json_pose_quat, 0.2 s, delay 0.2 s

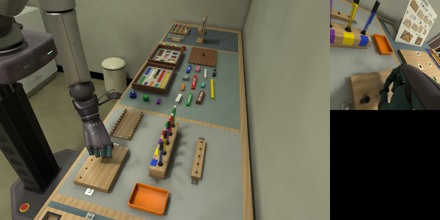R 467 -133 44, 0 0 -100, 70 -72 0, 2, tips 17 34 107, 18 57 109, 7 44 67, -10 41 60, -21 41 54. Base. Camera 752 -544 649, -16 75 -64, 97 25 5
{"arm": {"position": [0.467, -0.133, 0.044], "rotation": [0.000, 0.927, 0.376, 0.002], "gripper": 0.002, "thumb": [0.017, 0.034, 0.107], "index": [0.018, 0.057, 0.109], "middle": [0.007, 0.044, 0.067], "ring": [-0.010, 0.041, 0.060], "little": [-0.021, 0.041, 0.054]}, "base": [0.000, 0.000, 0.000]}

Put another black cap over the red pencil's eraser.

{"arm": {"position": [0.496, -0.119, 0.123], "rotation": [0.005, 0.927, 0.376, 0.002], "gripper": 0.000, "thumb": [0.018, 0.037, 0.105], "index": [0.019, 0.053, 0.107], "middle": [0.007, 0.045, 0.066], "ring": [-0.010, 0.042, 0.059]}}
